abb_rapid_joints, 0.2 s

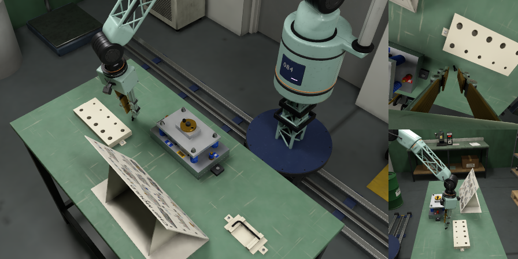R joints 16 54 85 -6 49 -26, 836 -261 67, -15 -4 -99, 24 -97 0, 31. Torso joints 167. Base. Camera 1390 741 1198, -44 -50 -75, -74 67 -1
MoveAbsJ [16.2,53.5,85.2,-5.8,49.2,-25.9], vmax, fine, tool0;
g_MoveTo 31.0;
Set_torso [166.6];
Set_base [0.0,0.0,0.0];

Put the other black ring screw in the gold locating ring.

MoveAbsJ [16.8,57.0,77.5,-4.1,61.6,-10.6], vmax, fine, tool0;
Set_base [0.0,-0.1,0.0];
